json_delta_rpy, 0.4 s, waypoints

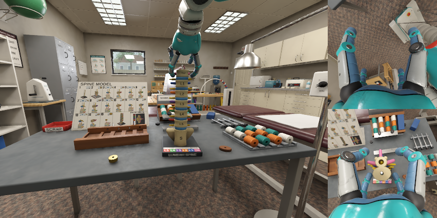R 539 -304 308, 69 -33 -65, -72 -44 -54, 78, tips 0 -45 123, 45 0 123, 0 46 123, -47 0 123. L 361 259 308, 0 0 -100, 0 -100 0, 126, tips 0 73 123, 73 0 123, 0 -73 123, -73 0 123. Base. Head -27 11. Camera 161 -42 247, 88 -44 -19, -45 -89 0

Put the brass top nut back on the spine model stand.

{"right": {"position": {"x": -66.9, "y": 38.1, "z": 1.3}, "rotation": {"roll": 0.5, "pitch": 0.8, "yaw": 0.0}, "grip": 0.62, "thumb": {"thumb_x": 0.0, "thumb_y": -0.3, "thumb_z": 0.0}, "index": {"index_x": 0.6, "index_y": 0.0, "index_z": 0.2}, "middle": {"middle_x": 0.0, "middle_y": -0.2, "middle_z": 0.0}, "ring": {"ring_x": 1.9, "ring_y": 0.0, "ring_z": 0.0}}, "base": {"forward": 0.2, "left": 0.0, "turn_left": 0.0}, "head": {"pan": 0.0, "tilt": 0.1}}
